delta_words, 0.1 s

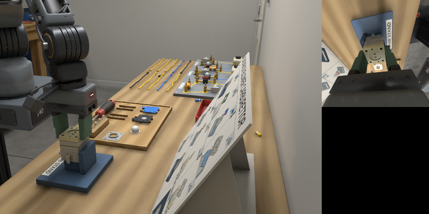R -187 294 614, 0 100 0, -97 0 25, 46. Base. Camera 1221, 0 36 93, 100 -1 0

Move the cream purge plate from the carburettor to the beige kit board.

R right 0 close 4 B500500500
